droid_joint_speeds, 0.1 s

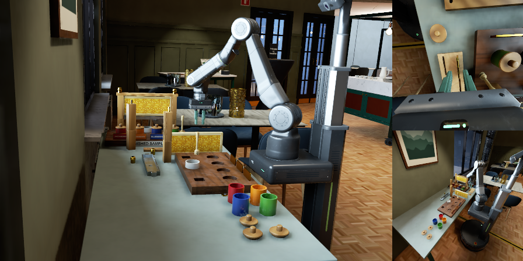R joints 46 38 88 0 55 -135, 355 -395 105, 0 1 -100, 100 -2 0, 26. Torso joints 448. Base. Camera 819 1559 503, -22 -95 -22, -98 21 4

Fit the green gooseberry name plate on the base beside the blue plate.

[0.02, 0.11, 0.00, 0.00, -0.12, -0.02, 0.77, 0.001, 0.000, 0.000, 0.00]
